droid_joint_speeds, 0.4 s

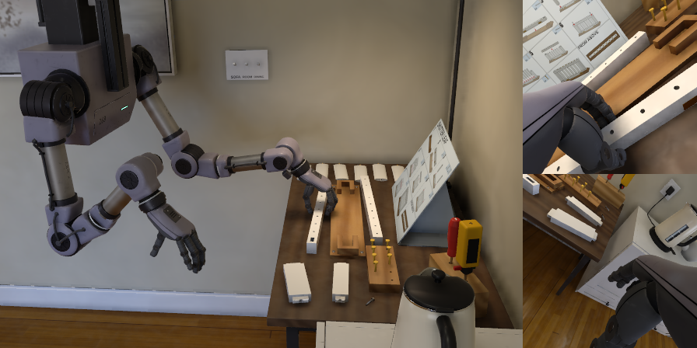R joints -3 3 139 0 -106 0, 369 -287 157, -13 -5 -99, 99 0 -13, 96, tips 15 -12 123, 26 105 124, 5 106 125, -16 106 122, -40 102 103. L joints 21 2 80 -2 -64 5, 605 295 31, 0 0 -100, -100 -9 0, 39, tips 15 -20 124, 23 -74 125, 5 -74 125, -13 -75 122, -34 -75 109. Torso joints 523. Base. Camera 907 -1397 853, -26 89 -37, 96 27 -3

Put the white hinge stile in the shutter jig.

[0.00, 0.00, 0.00, 0.00, 0.00, 0.00, 0.00, 0.000, 0.000, 0.000, 0.000, 0.000, 0.000, 0.000, 0.000, 0.000, 0.000, 0.000, 0.000, 0.000, 0.000, 0.000, 0.00, 0.00, -0.01, 0.00, 0.01, 0.00, 0.66, 0.000, -0.013, 0.000, 0.001, 0.010, -0.002, 0.000, 0.010, 0.000, 0.001, 0.011, 0.000, 0.002, 0.011, 0.000, 0.000, 0.000, 0.000, 0.000]
